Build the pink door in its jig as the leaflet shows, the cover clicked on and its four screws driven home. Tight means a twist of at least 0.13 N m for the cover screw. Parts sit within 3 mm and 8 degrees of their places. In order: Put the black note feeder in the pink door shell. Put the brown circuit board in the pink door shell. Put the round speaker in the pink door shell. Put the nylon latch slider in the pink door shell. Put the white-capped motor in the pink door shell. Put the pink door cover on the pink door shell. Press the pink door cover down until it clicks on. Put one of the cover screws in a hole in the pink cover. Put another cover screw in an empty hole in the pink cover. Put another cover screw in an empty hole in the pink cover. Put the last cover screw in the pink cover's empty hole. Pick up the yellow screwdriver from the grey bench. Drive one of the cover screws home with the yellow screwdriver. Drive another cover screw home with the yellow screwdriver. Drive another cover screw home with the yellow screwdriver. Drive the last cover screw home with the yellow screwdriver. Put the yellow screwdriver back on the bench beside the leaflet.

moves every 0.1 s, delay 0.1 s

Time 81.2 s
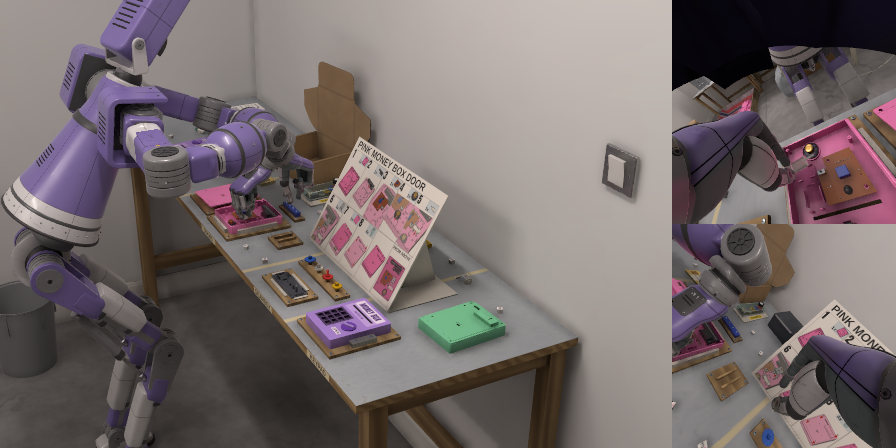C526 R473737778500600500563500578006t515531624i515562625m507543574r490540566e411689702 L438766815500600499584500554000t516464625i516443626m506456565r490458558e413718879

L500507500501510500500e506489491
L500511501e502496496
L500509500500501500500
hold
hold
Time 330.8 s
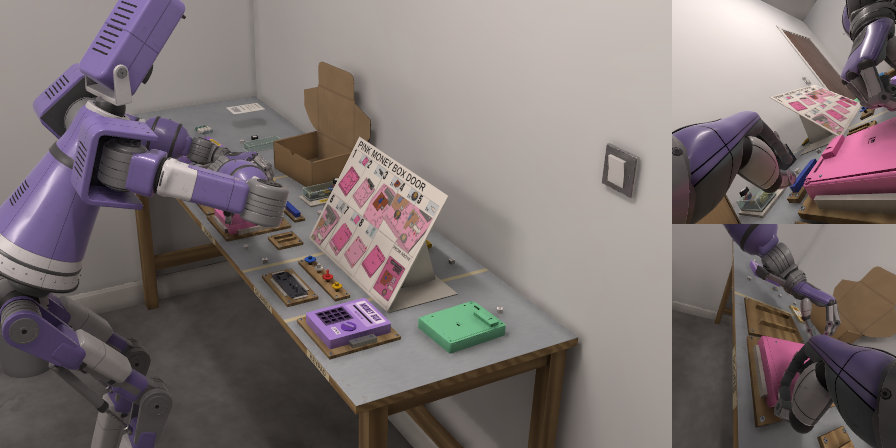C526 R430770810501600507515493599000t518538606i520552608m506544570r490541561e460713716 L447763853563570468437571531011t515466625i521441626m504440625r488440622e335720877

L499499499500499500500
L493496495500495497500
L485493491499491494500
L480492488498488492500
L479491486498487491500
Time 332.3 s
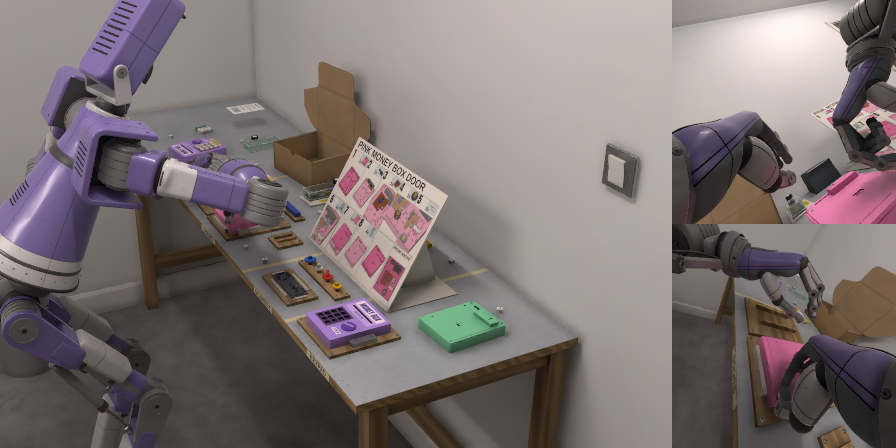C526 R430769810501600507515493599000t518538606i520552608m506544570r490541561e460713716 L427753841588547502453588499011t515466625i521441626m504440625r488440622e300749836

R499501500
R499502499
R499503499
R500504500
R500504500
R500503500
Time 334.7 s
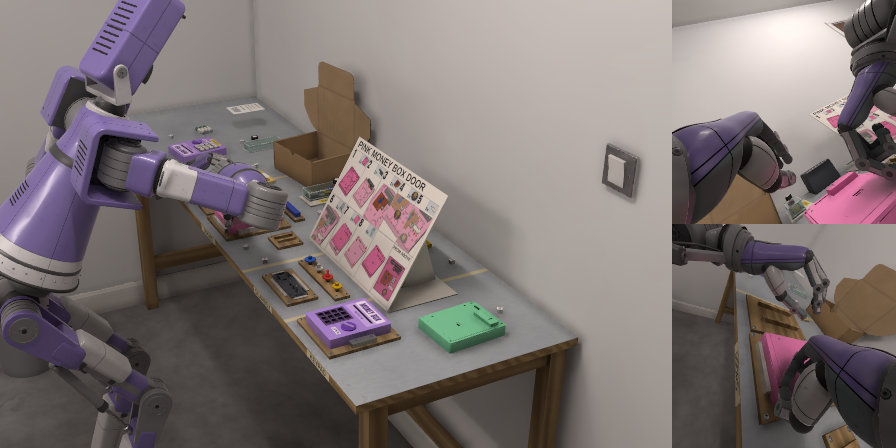C526 R430772810501600507515493599000t518538606i520552608m506544570r490541561e459715716 L427753841588547502453588499011t515466625i521441626m504440625r488440622e300749836

Rt500501500i500499500
Rt500499500i500501500
Rt500498500i500502500
Rt500497500i500503500
Rt500496500i500504500
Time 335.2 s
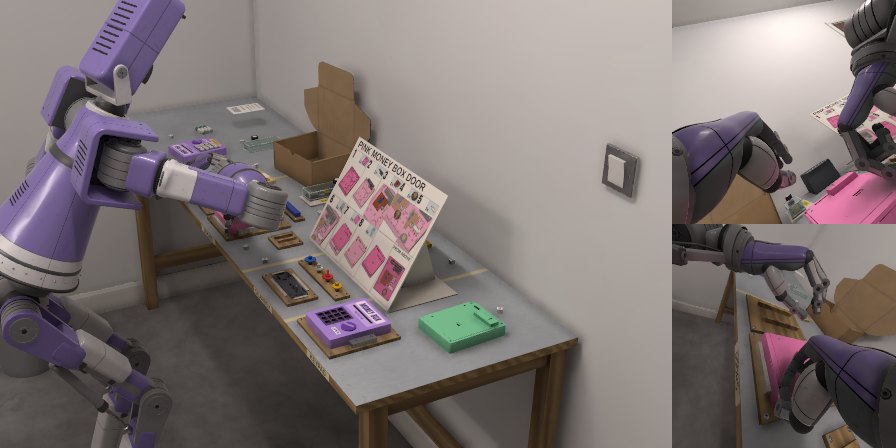C526 R430772810501600507515493599000t518537606i520553608m506544570r490541561e459715716 L427753841588547502453588499011t515466625i521441626m504440625r488440622e300749836

hold
hold
hold
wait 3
R500497500
R500494500
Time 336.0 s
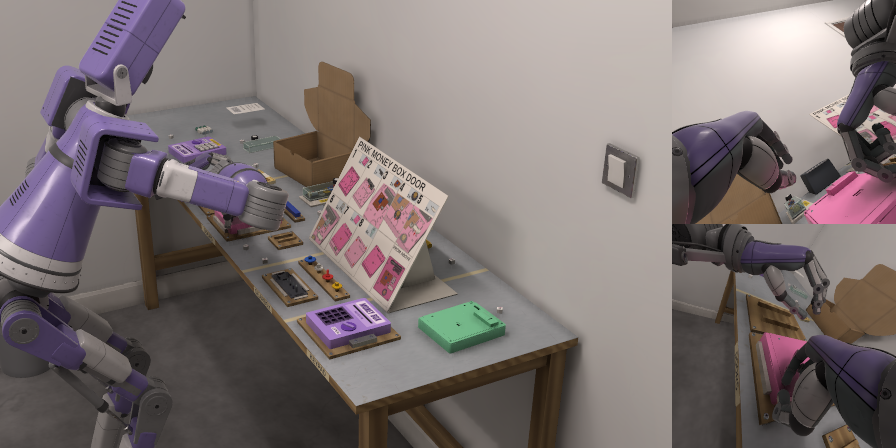C526 R430772810501600507515493599002t517534606i520557608m506544570r490541561e459715716 L427753841588547502453588499011t515466625i521441626m504440625r488440622e300749836

R500488500t500501500i499502500m500500502r500500502
R500482500m500500503r500500503e504486502
R500479500m500500504r500500503
R500479500t500501500r500500503
R500484500
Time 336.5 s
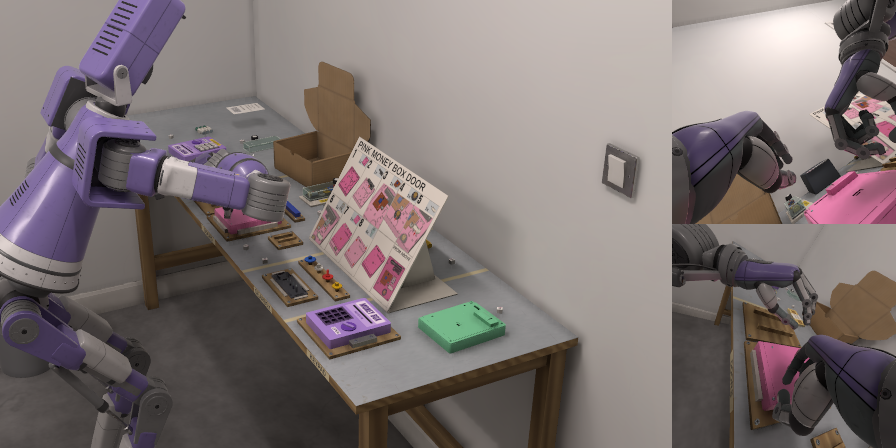C526 R430763810501600507515493599002t518535606i519559608m506544573r490541565e461708716 L427753841588547502453588499011t515466625i521441626m504440625r488440622e300749837

R500493500
hold
R500500500
hold
Lt499501500i500497500m500501500
Lt499511502i499486503m500507494r500504497
Lt499527502i497470502m501517476r502517483
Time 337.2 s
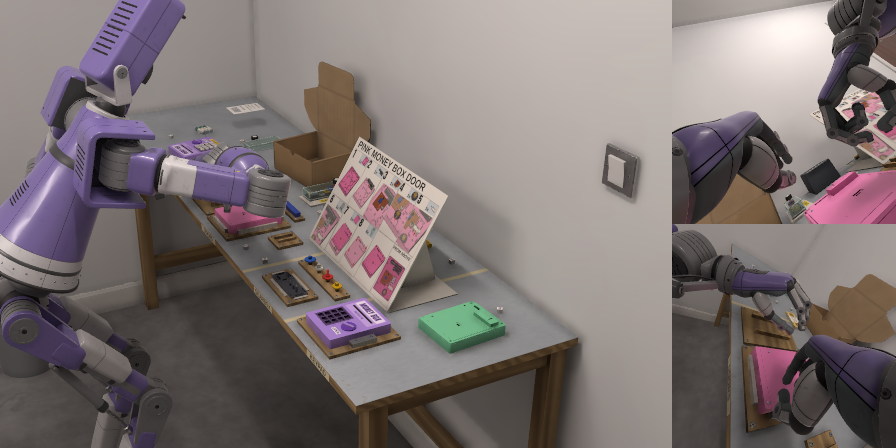C526 R430761810501600507515493599001t518535606i519559608m506544574r490541566e461707716 L427753841588547502453588499012t515467625i521439626m504441625r488440622e300749837

Lt500538499i495462498m502516459r503523463
Lt501535496i496469495m502506461r501514457
Lm501500478r500502469
Li499494498m500500492r500497482
Lm500500496
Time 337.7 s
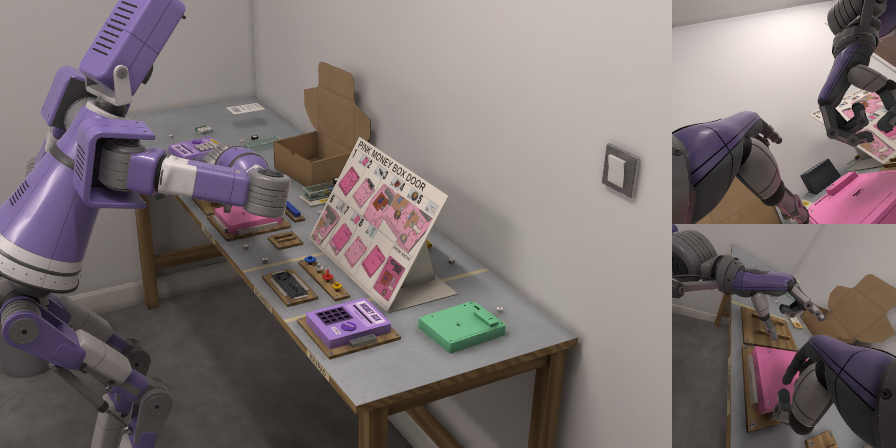C526 R430761810501600507515493599001t518535606i519559608m506544574r490541566e461707716 L427753841588547502453588499068t515509624i516396624m506457579r490461575e300749837

Lr501500495
R500496500 L499499503497498502500t500489501i500505501m500499498
R500490500 L498498509492496505500t500484502i500510502r500500499
R500486500 L497496516487493509500t500484501i500513501
R500486500 L496494522482491513500t500487500i500513500e501506489
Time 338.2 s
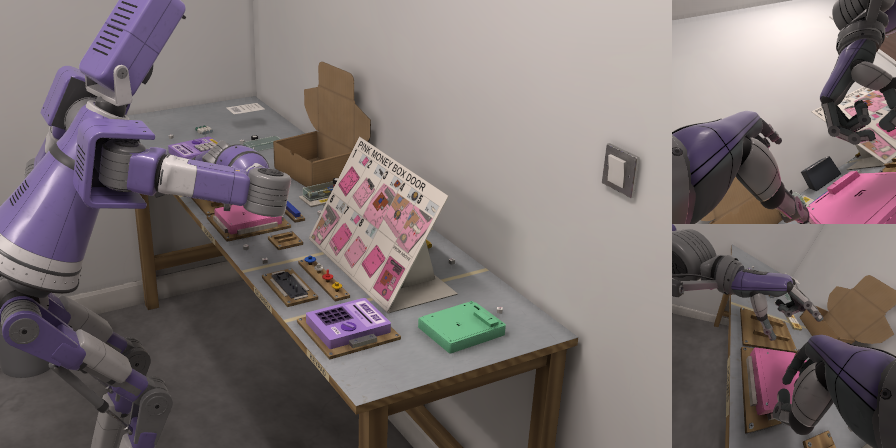C526 R430759810501600507515493599001t518535606i519559608m506544574r490541566e461706716 L427752843587550502450586493059t515503624i515400625m506457575r490460566e299749835

R500489500 L494494526478489516500t500488500i500511500e507510488
L494494527477488517500t500487500i500512500
R500499500 L494494529477487517500t500488500i500512500
L495494529477488517500i500512500
L495495529477488517500t500499500i500503500m500500499r500500499
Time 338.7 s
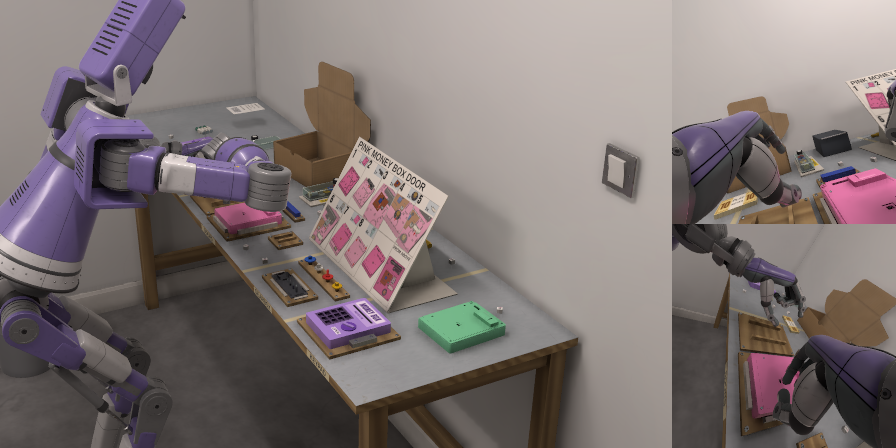C526 R430755810501600507515493599001t518535606i519559608m506544574r490541566e462704716 L423750857568573491434555449027t515481625i515423625m506457575r490460566e307755835

L495495529477488518500t500498500i500502500m500500497r500500498
L495495528477488517500i500502500m500499500r501500500
L494495529478488517500i500505499m500499500r500499500
L495497524482490514500i500502500m500500502r500500501
L496497518486493511500
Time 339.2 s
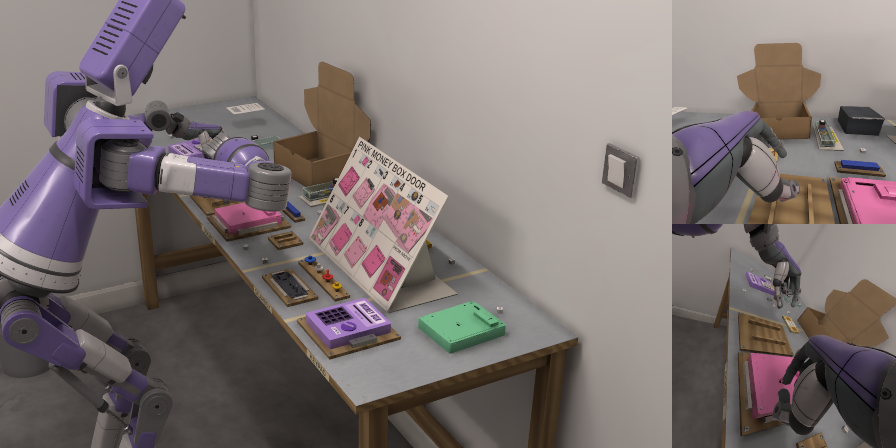C526 R430755810501600507515493599001t518535606i519559608m506544574r490541566e462704716 L420747872548583471439508421021t515478624i516428625m506456574r490459565e320749852

L498499511491496507500
Li499500500
hold
hold
B501501497
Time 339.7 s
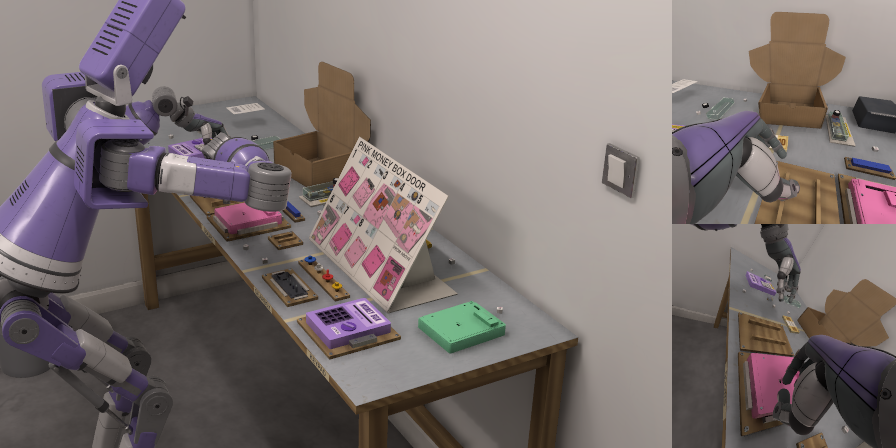C526 R430755810501600507515493599001t518535606i519559608m506544574r490541566e462704716 L419747875543583464443494418021t515478624i515428625m506457575r490460566e322747856

L500500500 B503505489
B506510477
B510515465
B513520454
B516524445
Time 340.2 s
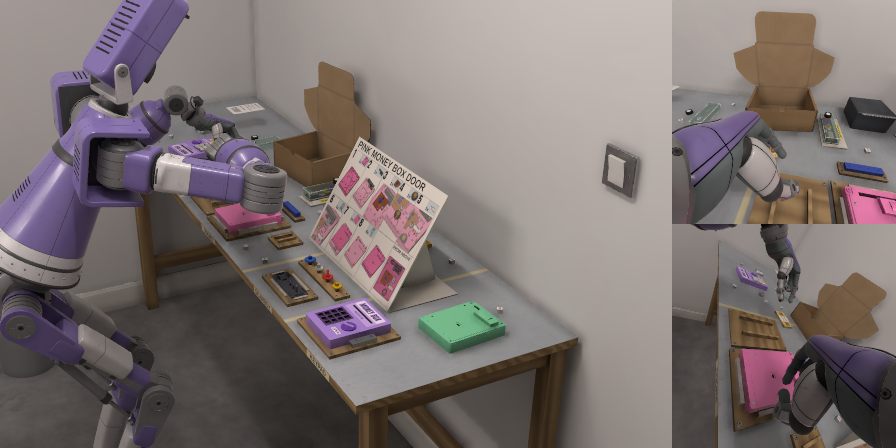C526 R434755809502600507523493597001t518535606i519559608m506544574r490541566e460704713 L428747875540583461436494423021t515478624i515428625m506457575r490460566e329747861

B518528435
B521530428
B522531425
B523532423
B523533422
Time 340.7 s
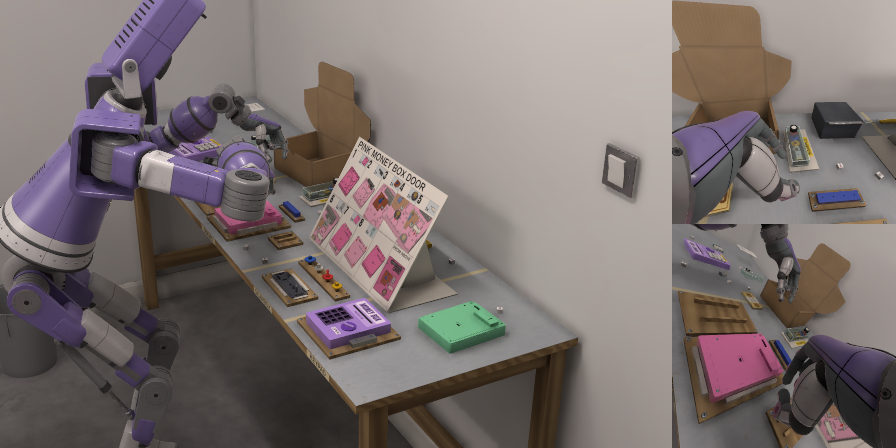C526 R450755803503600506547493588001t518535606i519559608m506544574r490541566e451704705 L460747868529583452419494442021t515478624i515428625m506457575r490460566e359747880

B523533421
B521531425
B520529429
B518527436
B516523447
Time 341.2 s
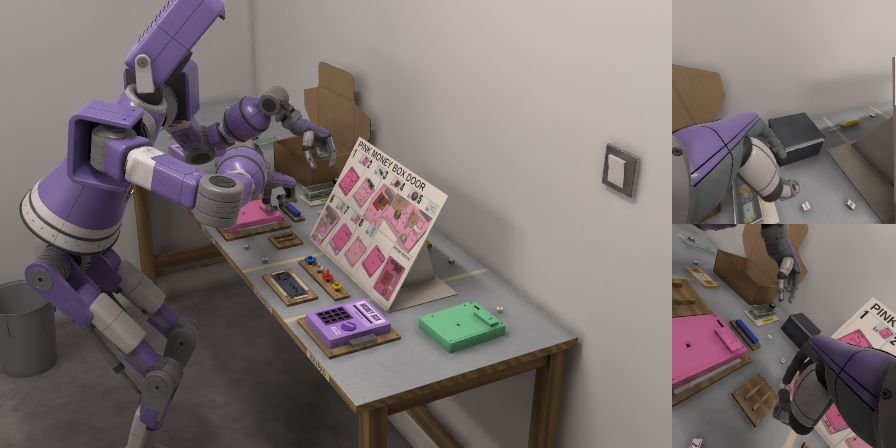C526 R465755792505600505570493571001t518535606i519559608m506544574r490541566e435704697 L494747851513583446405494468021t515478624i515428625m506457575r490460566e405747892

B513519455
B509514467
B505509479
B502504491
hold
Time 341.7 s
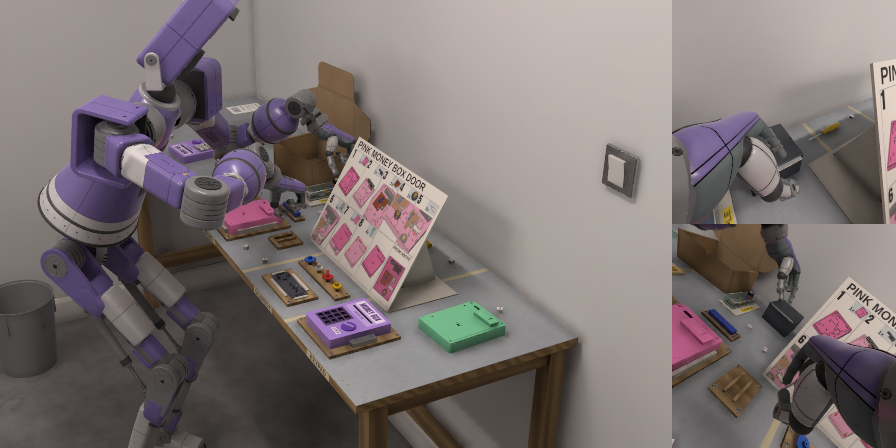C526 R470755787505600505578493562001t518535606i519559608m506544574r490541566e430704695 L505747842507583444403494479021t515478624i515428625m506457575r490460566e421747893

hold
L511501496 B500500500
L524503493
L533505491
L535505489
